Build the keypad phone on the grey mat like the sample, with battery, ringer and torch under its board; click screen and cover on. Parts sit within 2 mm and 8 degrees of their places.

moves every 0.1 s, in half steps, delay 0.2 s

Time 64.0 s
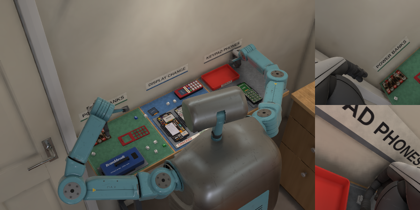C548 R590889670498600507487493599000t517538607i520549607m506543572e617829575 L432809505500600500554500416096t515512623i521394624m504394625e416800429

R484502504i498515502m500500502
Ri498516503
Ri497517503
Ri497517504
Ri497518504
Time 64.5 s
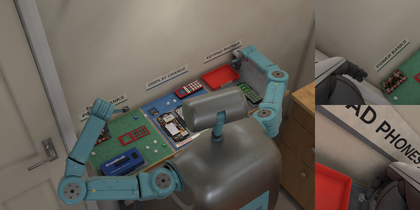C548 R591889669499600507487493599001t517532606i519553605m506543574e618829575 L432809504500600500554500416096t515512623i521394624m504394625e416800429

Ri497518504
R483496512i497519503
R482492514i497520504
R480486514494496499500i497521504
R480480516494496499500t500501500i497522504
R478476515494496499500
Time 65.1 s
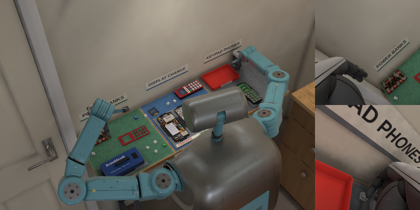C548 R591889668499600507487493599003t517532607i519556606m506543575e619829575 L432809504500600500554500416096t515512623i521394624m504394625e416800429

R477474517i497523503
R475474517i497523503
hold
Ri497523502
hold
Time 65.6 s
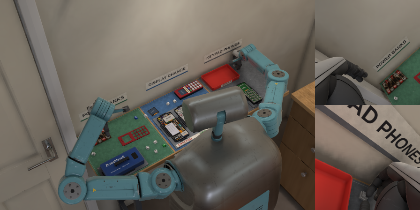C548 R591889668500600504486497599003t517533607i518559608m506543575e618829575 L432809505500600500554500416096t515512623i521394624m504394625e416800429

hold
R474476522
R473476526
R472478530503496503500
R497504505500500500500
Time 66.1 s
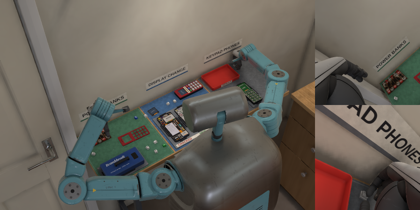C548 R591889667501600503486497599004t517533607i518560608m506543575e618829575 L432809504500600500554500416096t515512623i521394624m504394625e416800429

hold
hold
R491500510i498517503
Ri498516503
Rt500501500i499508502
R491494510t501503498i500501500m500500498
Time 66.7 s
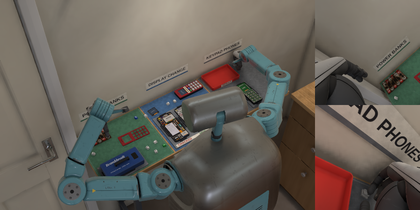C548 R592889667500600505486495599006t517533606i518565607m506543575e620829574 L432809504500600500554500416096t515512623i521394624m504394625e416800429

R493490511494502499500t501505497i501498499m500500497
R494482509496506501500i500498499m500500497
R495474503497512505500t500503499i500501500m500500497
R498470500498520510500t500501500i500502501m500500497
R501476496497528512500t499495503i499504503m500500499
R503484497499534514500m500500502
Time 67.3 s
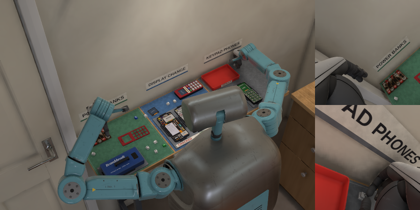C548 R591887668499600504490496599000t518538604i519559605m507543571e620828575 L431809505500600500554500416096t515512623i521394624m504394625e416800429

R502490499500536515500i500501502m500500505
R499494504502536515500
R495498511503536513500t500499500i500499500
R492502515503534513500i500498500
R492504515505530512500
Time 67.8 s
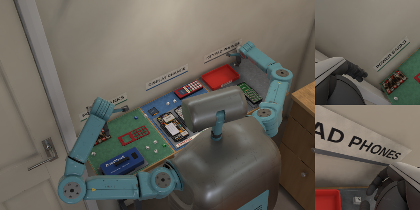C548 R591883668487599506520496598005t517533607i518563608m507543574e621827574 L432809505500600500554500416096t515512623i521394624m504394625e416800429

R493508511506524510500
R494510507505518505500i500500499
R495512505501510502500
R498510501
hold
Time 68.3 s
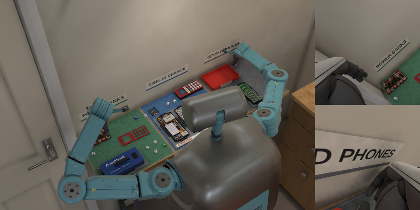C548 R589884671480597514544496590005t517533606i518561608m507543574e617828575 L431809505500600500554500416096t515512623i521394624m504394625e416800429

R502502500
hold
hold
R500502498t500504500i500497500
R501504496502500500500t500505500i500495500
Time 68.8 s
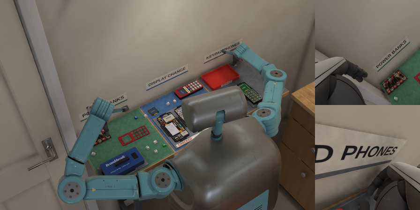C548 R589885671480597514546496589005t517533606i518561607m507543574e616829576 L431809505500600500554500416096t515512623i521394624m504394625e416800429

R503508495
R504512493503502503500i500495500
R503512495i500495500
R503508497t500501500
Rt500502500i500496500
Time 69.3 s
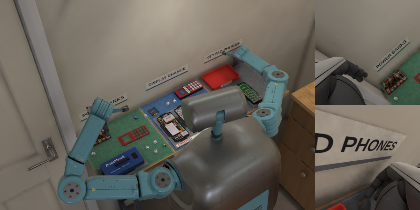C548 R589887670479596516547495588000t517537607i519556608m507543574e618830575 L431809505500600500554500416096t515512623i521394624m504394625e416800429

Rt500504500i500497500
Rt500504500
Rt500500499i500499499
R500502500t501502498i501497498m500500498
R500506500m500500497
R500506500m500500497
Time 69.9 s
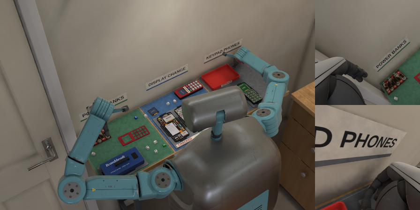C548 R590888670479596516547495588000t517540607i519552609m507543574e619830574 L431809505500600500554500416096t515512623i521394624m504394625e416800429

R500506498t500502499m500500497
R501504496m500500497
R504502493e511492497
R510502486t500503499i500497498
R513500481t500504498i500496498m500501498
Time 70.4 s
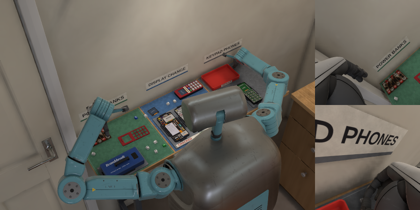C548 R590889670479596516547495588000t518540606i520551608m507543570e619831574 L431809505500600500554500416096t515512623i521394624m504394625e416800429

R514500479t501504498m500500497
R514500479t501505498i501495498m500500497
R510500484m500500497
R507498489m500500497
R503494495m500501498
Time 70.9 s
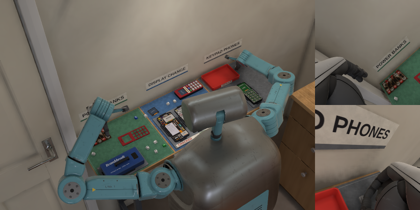C548 R593889665479596516547495588000t517540606i519551607m507544567e625829572 L431809505500600500554500416096t515512623i521394624m504394625e416800429

R500488498t500503498i500497498m500501498
R500486500t500502499i500499499m500501500
R500486500m500500502
Rt500501499m500499503
R500496502m500499503
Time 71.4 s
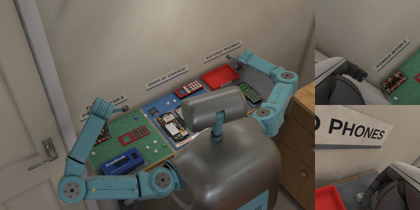C548 R594887664479596516547495588000t517540606i519551608m507545563e628828571 L431809505500600500554500416096t515512623i521394624m504394625e416800429

Ri501499499
Rm500500502
hold
R500496500
R500492500500498500500
